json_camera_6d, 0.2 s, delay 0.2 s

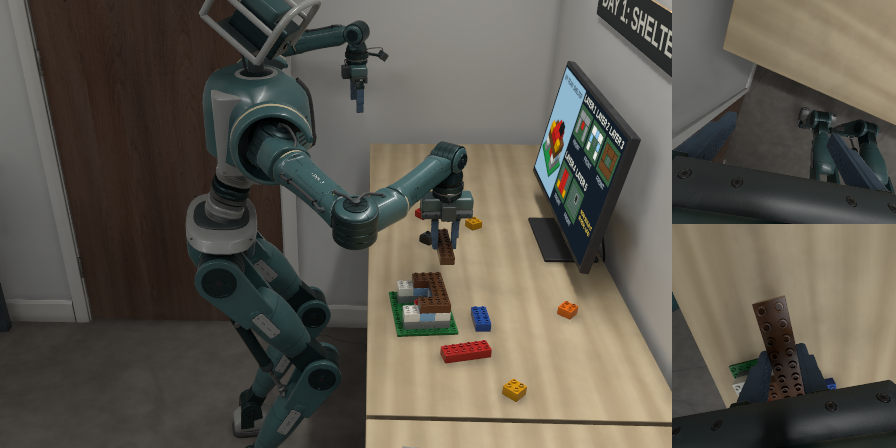R 244 43 1670, 2 88 47, 100 -2 -1, 31. L 63 -368 2235, 2 88 47, 13 47 -87, 110. Base. Camera 934, -1 -88 -47
{"right": {"position": [0.244, 0.043, 1.670], "rotation": [0.000, -0.475, 0.880, 1.000, -0.017, -0.009], "gripper": 0.031}, "left": {"position": [0.063, -0.368, 2.235], "rotation": [0.992, -0.075, 0.104, 0.127, 0.469, -0.874], "gripper": 0.110}, "base": [0.000, 0.000, 0.000]}

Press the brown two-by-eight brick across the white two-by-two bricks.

{"right": {"position": [0.188, 0.074, 1.598], "rotation": [-0.031, -0.468, 0.883, 0.999, -0.029, 0.019], "gripper": 0.000}, "left": {"position": [0.063, -0.368, 2.235], "rotation": [0.992, -0.075, 0.104, 0.127, 0.470, -0.874], "gripper": 0.110}, "base": [0.000, 0.000, 0.000]}
